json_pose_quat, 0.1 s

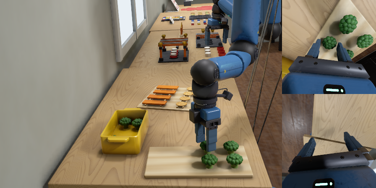R 332 -345 160, 11 -6 -99, 72 70 4, 94. L 137 564 48, 0 0 -100, -71 70 0, 55. Base. Camera -137 1526 568, 42 -84 -33, -90 -42 -7
{"right": {"position": [0.332, -0.345, 0.160], "rotation": [0.061, 0.390, 0.919, -0.006], "gripper": 0.094}, "left": {"position": [0.137, 0.564, 0.048], "rotation": [0.001, 0.384, -0.923, 0.001], "gripper": 0.055}, "base": [0.000, 0.000, 0.000]}

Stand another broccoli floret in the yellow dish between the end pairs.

{"left": {"gripper": 0.051}}
